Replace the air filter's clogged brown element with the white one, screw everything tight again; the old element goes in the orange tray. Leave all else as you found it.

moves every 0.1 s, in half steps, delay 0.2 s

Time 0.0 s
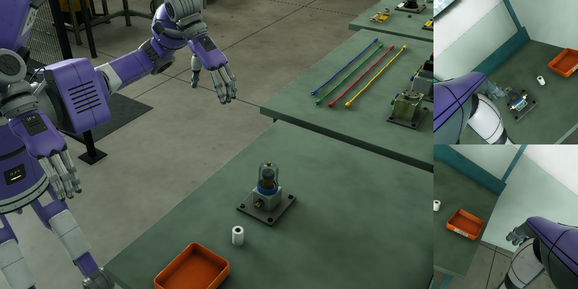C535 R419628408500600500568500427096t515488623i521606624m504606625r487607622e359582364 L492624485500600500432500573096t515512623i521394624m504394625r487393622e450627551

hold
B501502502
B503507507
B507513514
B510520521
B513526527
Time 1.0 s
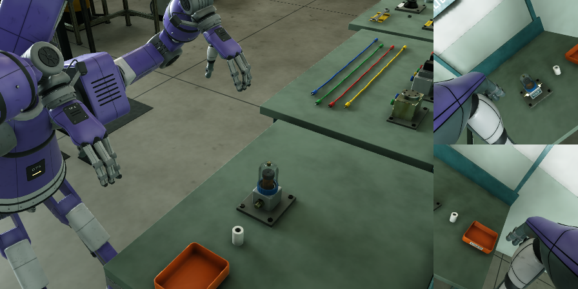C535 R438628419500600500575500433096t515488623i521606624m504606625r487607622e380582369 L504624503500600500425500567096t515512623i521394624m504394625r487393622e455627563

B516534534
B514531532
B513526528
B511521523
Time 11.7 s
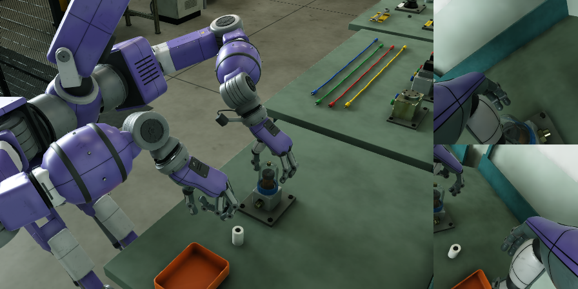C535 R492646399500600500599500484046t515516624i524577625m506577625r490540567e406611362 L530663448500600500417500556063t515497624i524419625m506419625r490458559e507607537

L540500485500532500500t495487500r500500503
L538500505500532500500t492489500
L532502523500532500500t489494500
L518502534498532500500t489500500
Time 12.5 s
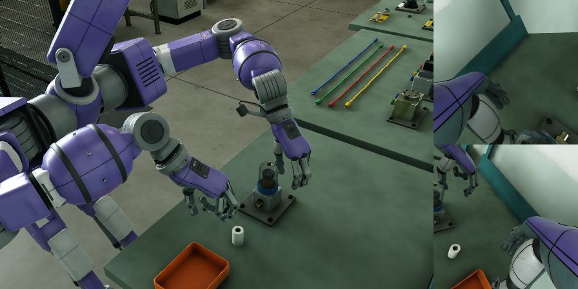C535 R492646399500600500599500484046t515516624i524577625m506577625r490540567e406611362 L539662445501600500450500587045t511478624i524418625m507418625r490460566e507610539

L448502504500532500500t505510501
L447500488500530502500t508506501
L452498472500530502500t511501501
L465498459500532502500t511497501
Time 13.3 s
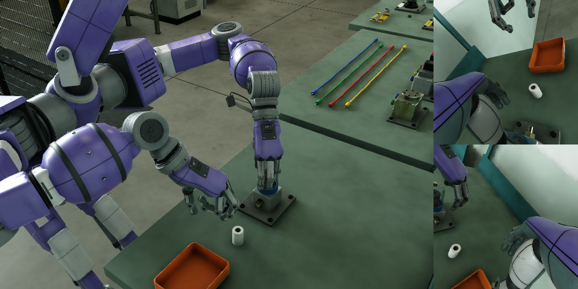C535 R492646399500600500599500484046t515516624i524577625m506577625r490540567e406610362 L523662444500600500495500600066t520499624i523418625m507418625r490460566e507613540

L538500491500532500500t493491500
L537500511498532500500t490499500
L531502528498532500500t489506501
L525504540500530500500t487511501e502520502
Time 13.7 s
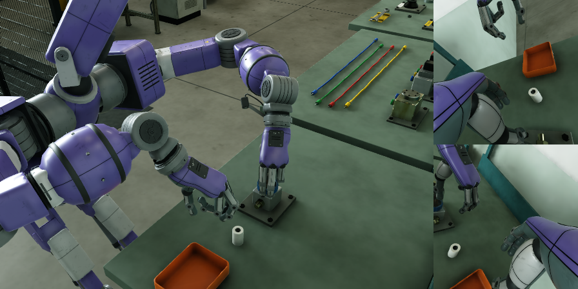C535 R492646399500600500599500484046t515516624i524577625m506577625r490540567e406610362 L527662438500600501517500598046t527479624i523418625m507418625r490460566e510615531

L518506544502526500500t489517501
L512514545502518500500t495519501
L506518542500510500500t499514500e495498526
L485522534t504504500
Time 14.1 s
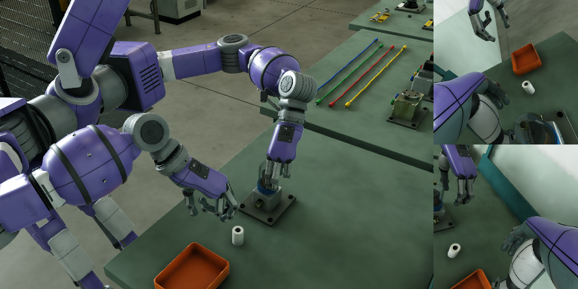C535 R492647399500600500599500484046t515516624i524577625m506577625r490540567e406611362 L532662444500600500538500593048t510481624i523418625m507418625r490460566e510618530

L468520526t506498500
L475512515
L491504506
hold
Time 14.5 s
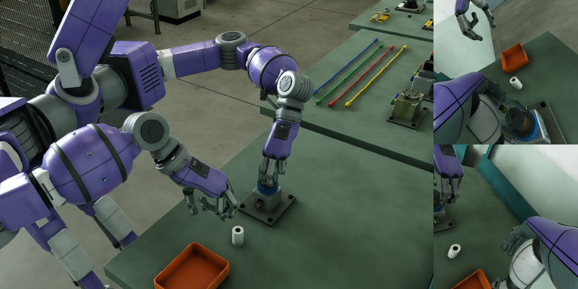C535 R492646399500600500599500484046t515516624i524577625m506577625r490540567e406611362 L530666452500600500542500591059t512492624i523418625m507418625r490460566e509618537

hold
Lt500494500i500505500m500505500
hold
Li500505500m500505500
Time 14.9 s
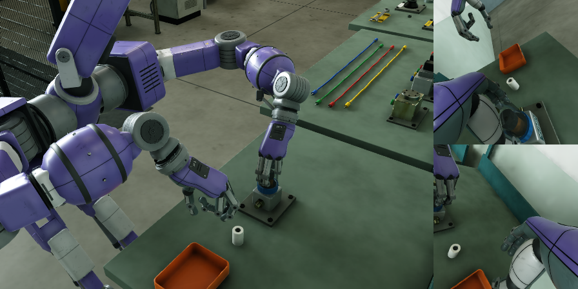C535 R492646399500600500599500484046t515516624i524577625m506577625r490540567e406611362 L529667453500600500542500591057t515490624i523418625m507418625r490460566e508619539

Lt500496500i500505500m500505500
Lt500496500i500505500m500505500
Lt500497500i500501500m500501500
Lt501489499i500504499m500504499r500500498
Lt502480497i499508499m499508498r500500497
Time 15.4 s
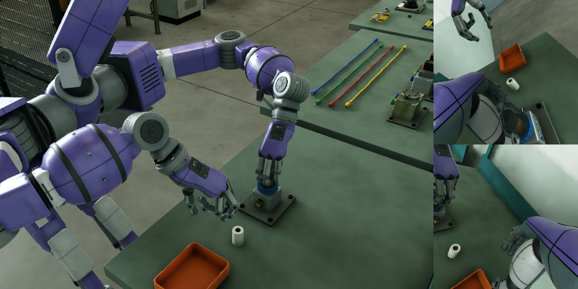C535 R492646399500600500599500484046t515516624i524577625m506577625r490540567e406611362 L529667453500600500542500591045t515485624i524424626m507424626r490460566e508619538

L500500500500480500500t502479496i499510498m499510497
L500500500500442500500t502478496i499512498m499512497r500500497
L500500500500416500500t502478495m500511497r500500497
L500498500498410500500
L500498500498414500500r500500497
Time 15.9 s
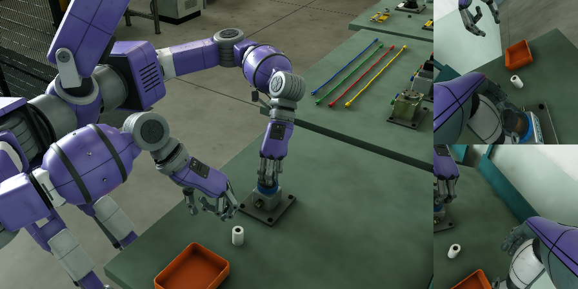C535 R492646399500600500599500484046t515516624i524577625m506577625r490540567e406611362 L529667453500600501524499597043t515482624i524425625m506425625r490460563e507617542

L500498500500414500500
L500496500500412500500r500499497
L500496498500408500500e505476474
L500496498500404500500
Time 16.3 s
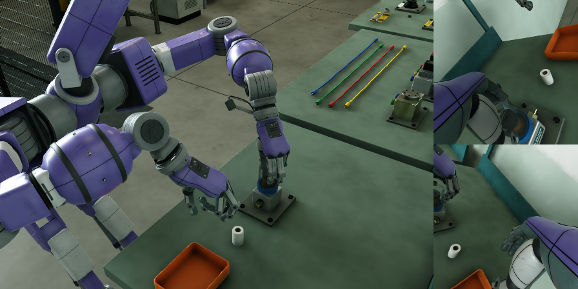C535 R492646399500600500599500484046t515516624i524577625m506577625r490540567e406611362 L529667453500600501461500592042t514482624i524425625m506425625r490460559e504611548

L502494498498402500500r500499499e516476440
L502494498500404498500
L500498500500436498500
L500500500r500499499
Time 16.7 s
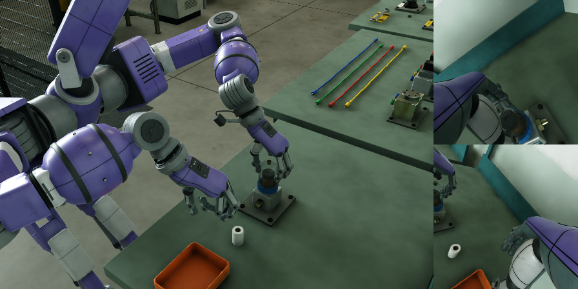C535 R492646399500600500599500484046t515516624i524577625m506577625r490540567e406611362 L529666453499600500412500548042t514482624i524425625m506425625r490459557e505605540

L500498500502494500500
L500498500
hold
L502498500
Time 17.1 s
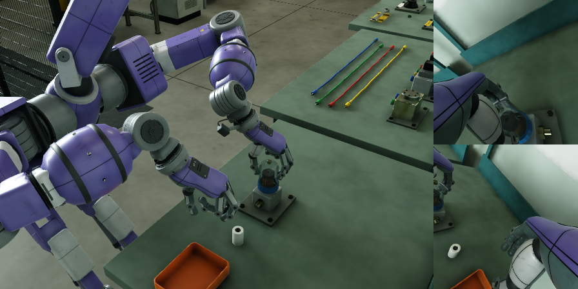C535 R492646399500600500599500484046t515516624i524577625m506577625r490540567e406611362 L529666453500600500402500521042t514482624i524425625m506425625r490457556e507603533

L502484500
L500464500
L498444500
L502434500e490480508
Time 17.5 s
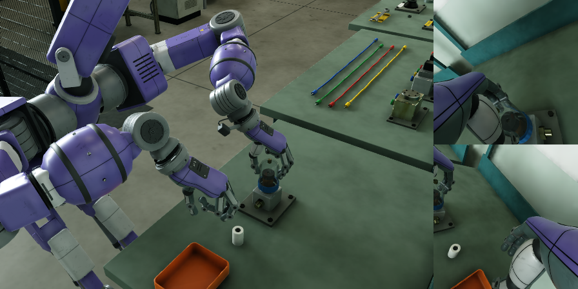C535 R492646399500600500599500484046t515516624i524577625m506577625r490540567e406611362 L529664453500600500402500521042t515482624i524425625m506425625r490457556e506602533

L524440492500510500500e495490505
L554456484500518500500
L576480478500526500500
L584502476500532500500
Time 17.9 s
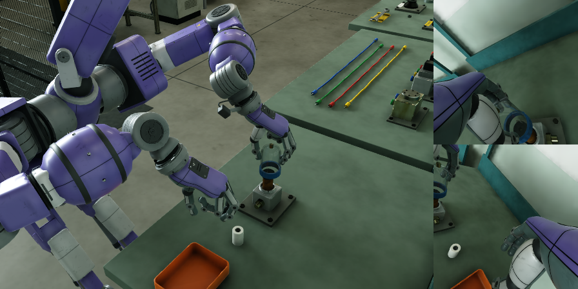C535 R492646399500600500599500484046t515516624i524577625m506577625r490540567e406611362 L531652452500600500403500523042t515482624i524425625m506425625r490457556e505598534

L589514473500536500500
L587522474498536500500
L576540478498536500500e516542479
L561558481498536500500
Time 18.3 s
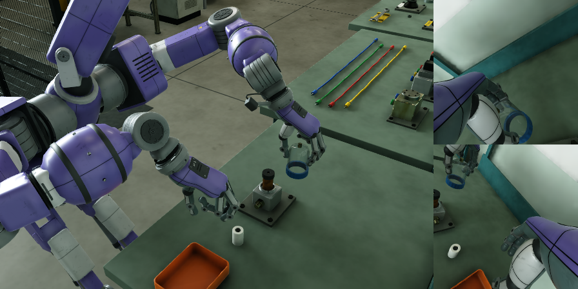C535 R492646399500600500599500484046t515516624i524577625m506577625r490540567e406611362 L548651447500600501410499544042t515482624i524425625m506425625r490457556e506601531

L541574488500536498500
L524580492498534498500t503478495i498512498
L509582498498532500500
L502576500500530500500
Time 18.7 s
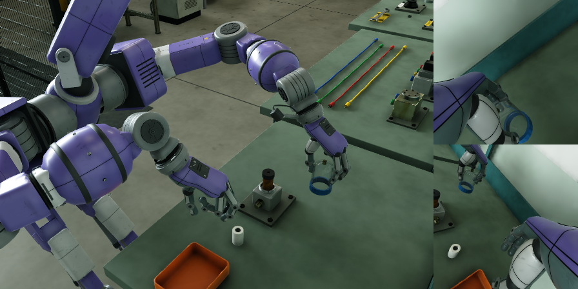C535 R492646399500600500599500484046t515516624i524577625m506577625r490540567e406611362 L561662443500600501425499566042t515482624i524425625m506425625r490457556e510609526

L500562500500526500500
L500548500500520500500
L500532500498514500500
L500520500498510500500
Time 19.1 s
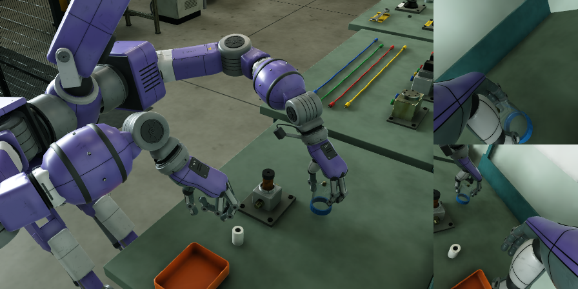C535 R492646399500600500599500484046t515516624i524577625m506577625r490540567e406611362 L562677442500600500441499581042t516482624i524425625m506425625r490457556e511618526

L500510500
hold
L498502500
hold
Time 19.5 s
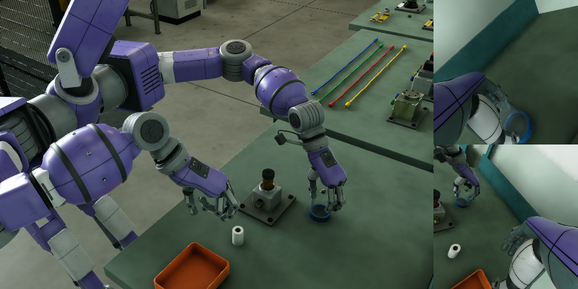C535 R492646399500600500599500484046t515516624i524577625m506577625r490540567e406611362 L562682442500600499448500585042t516482624i524425625m506425625r490457556e511621525

Lt501483497i498510499m500509498
Lt500493499i499504499m500503499
Lt500501500i500499500m500499500
Lt500501500
Lt500501500i500498500m500498500
L500502500t500502500i500498500m500498500
Lt500505500i500495500m500495500r500500501
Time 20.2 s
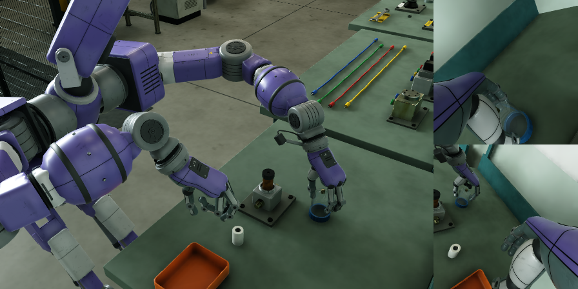C535 R492646399500600500599500484046t515516624i524577625m506577625r490540567e406611362 L562682442500600500447500585046t515484624i524423625m506423625r490457556e511621525

Lm500495500r500501505
Lt500503500r500503506
Lm500499500r500503507
L500496500r500501505
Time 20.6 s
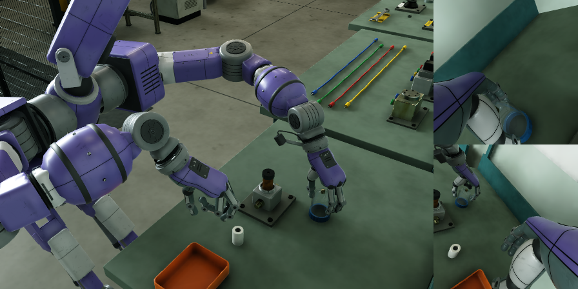C535 R492646399500600500599500484046t515516624i524577625m506577625r490540567e406611362 L562683442500600500447500585054t515488624i524419625m506419625r490458557e511622526

L500476500500508500500r500500504
L500450500500518500500
L500426500500526498500
L498412500500532500500e500486492
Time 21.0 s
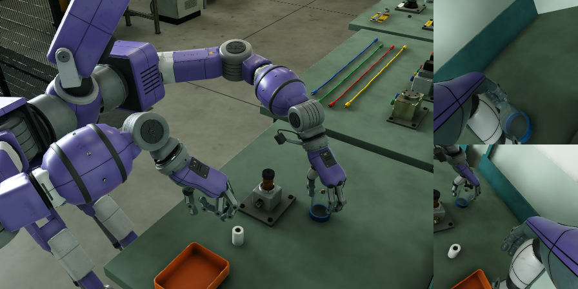C535 R492646399500600500599500484046t515516624i524577625m506577625r490540567e406611362 L562681442500600500449500586056t515489624i524418625m506418625r490460565e511621526

L483412503500534500500
L467420510500536500500
L452446517502536500500
L441470519502536502500
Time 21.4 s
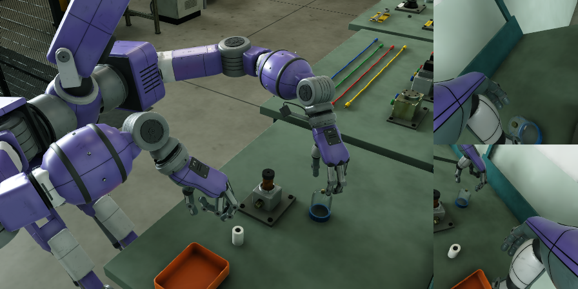C535 R492646399500600500599500484046t515516624i524577625m506577625r490540567e406611362 L561664442500600500469500595056t515489624i524418625m506418625r490460566e511617525

L437490518500536502500
L435496518500538500500
L435498520500538500500
L435498520502536502500
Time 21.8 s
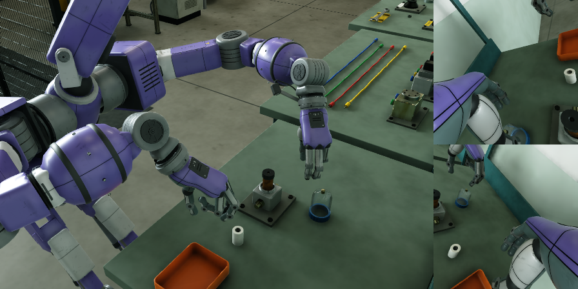C535 R492646399500600500599500484046t515516624i524577625m506577625r490540567e406611362 L549655446500600500495500600056t515489624i524418625m506418625r490460566e510615531

L435502520502536502500
L439508519500534502500
L457522514500532502500
L474534507500530502500
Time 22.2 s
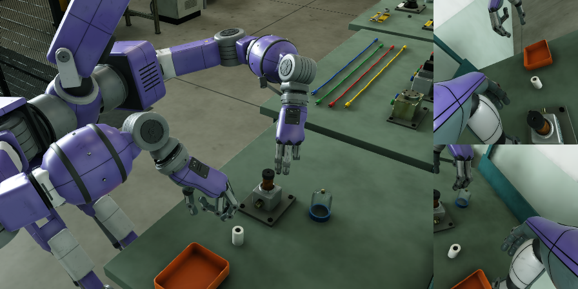C535 R492646399500600500599500484046t515516624i524577625m506577625r490540567e406611362 L535655451501600500523500597056t515489624i524418625m506418625r490460566e508616537

L489528502502520500500
Le503496496
L500500500500500500500
hold
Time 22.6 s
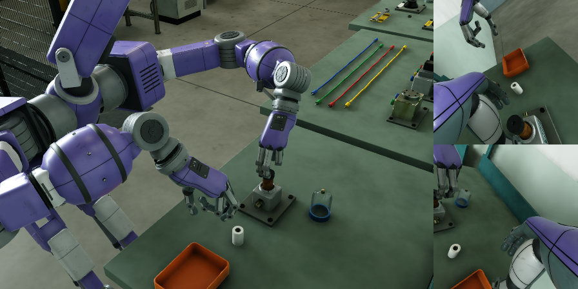C535 R492646399500600500599500484046t515516624i524577625m506577625r490540567e406611362 L529660453500600500542500591056t515489624i524418625m506418625r490460566e508619538

L500502500t500497500i500502500m500502500
L500510500t500495500i500505500m500505500
L500522500t500495500m500505500
L500526500t500495500i500505500m500505500
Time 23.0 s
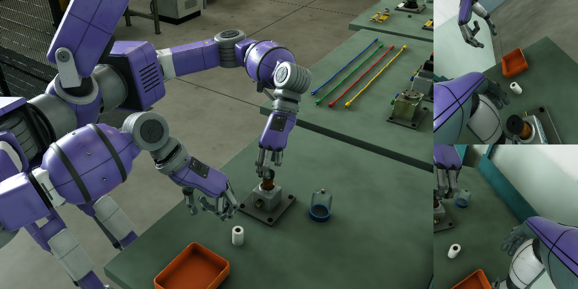C535 R492646399500600500599500484046t515516624i524577625m506577625r490540567e406611362 L529660453500600500542500591055t515489624i524418625m506418625r490460566e508618538

L500522500t500496500i500505500m500505500
L500514500t500496500i500505500m500505500e500494502
L500510500t500496500i500505500m500505500e500488500
Lt500496500i500505500m500505500
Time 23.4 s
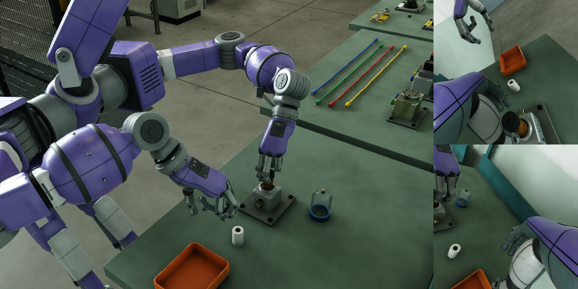C535 R492646399500600500599500484046t515516624i524577625m506577625r490540567e406611362 L529665453500600500542500591043t515483624i524425626m506425625r490460566e509619538

Lt500496500i500505500m500505500
Lt499496500i500506500m500505500
Lt499496500i500506500m500505500
Lt500496500i500506500m500505500
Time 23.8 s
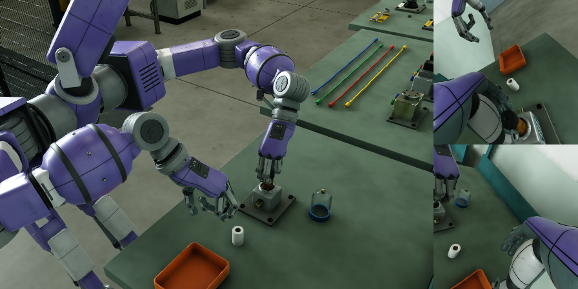C535 R492646399500600500599500484046t515516624i524577625m506577625r490540567e406611362 L529666453500600500542500591032t516478624i524431626m506431625r490460566e508618538

Lt500499500i500502500m500501500
Lt501489498i499506498m500505498r500500499
Lt502477493i498511496m500510495r500500497
Lt503468488i497516494m499514493
L500500500500498500500t503470489r500500497
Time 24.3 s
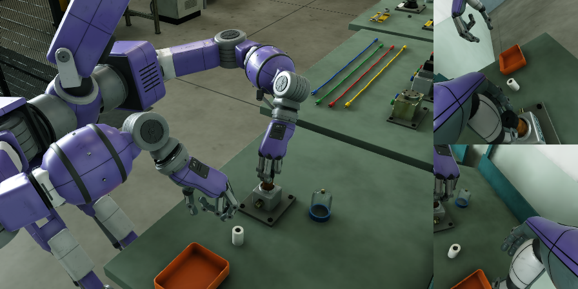C535 R492646399500600500599500484046t515516624i524577625m506577625r490540567e406611362 L529666453500600500542500591026t515475624i524435626m506435625r490460565e508618538

L500500500500478500500t503476493i498514496m500512496r500500497
L500500500500454500500t503479494i499513496m500510497
L502500500500432500500r500500497
L502500500500418500500t503477493i498513496m500511496r500499497
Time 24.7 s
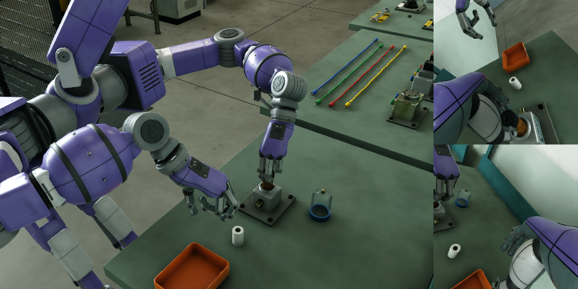C535 R492646399500600500599500484046t515516624i524577625m506577625r490540567e406611362 L529666453500600500532500595024t515474624i524435626m506436625r490460561e508617540

L500500500500412500500t503474491i497515495m500513495e484478531
L500500500500414500500t503469489i497517494m500514494r500499498
L500500500500414500500r500499498
L500500500498414500500
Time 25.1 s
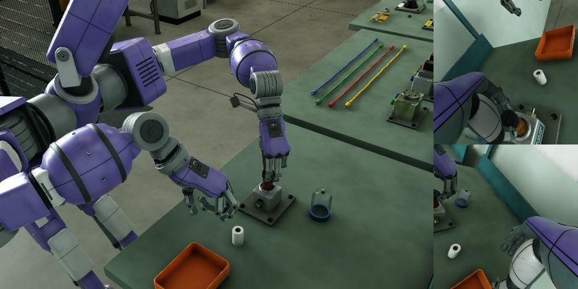C535 R492646399500600500599500484046t515516624i524577625m506577625r490540567e406610362 L529666453500600501475499597024t515474624i524435626m507436625r490459558e504613547

L500500500498440500500r500499499
L500500500500472500500
hold
Lt505471490i498516495r500499499
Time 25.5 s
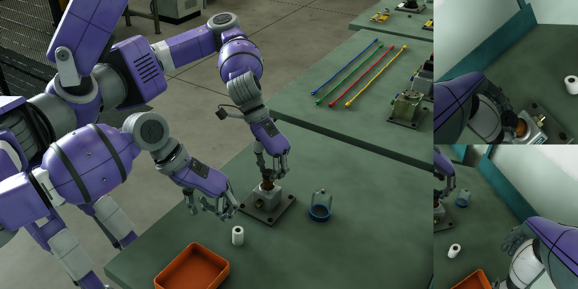C535 R492646399500600500599500484046t515516624i524577625m506577625r490540567e406610362 L529666453500600499432500573023t514474624i524436625m507436625r490458556e504608546

Lt504480494i498511497m499510496
L500500498t501491498i499505499m499504499
L500498498t499500500i499500500m500499500r500501501
L503498496t499501500i500499500r500501501
L505500495t500501500i500498500m501498500
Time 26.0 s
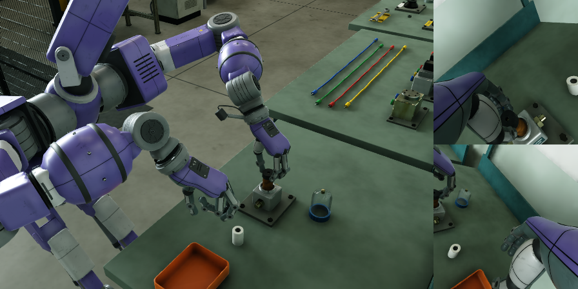C535 R492646399500600500599500484046t515516624i524577625m506577625r490540567e406610362 L529666453500600500431500572024t514475624i524435626m506436625r490457555e504608545

L505500493t500501500i500497500m500498500
L508500491t500502499i500495500m500495500
L505500483500502500500t501503499i500492500m500492500r500501505
L501500472500506500500m500493500r500502506
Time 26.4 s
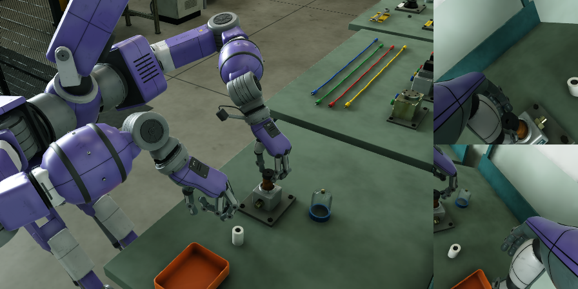C535 R492646399500600500599500484046t515516624i524577625m506577625r490540567e406610362 L529666452500600500431500572032t514480625i524433626m507434625r490458556e505607544

L504500468500508500500t503497500i500496500r500502506
L510500469500508500500t503492500r500501505e509504475
L519500477498506498500t501488500r500500504
L525500487498506498500t497486499
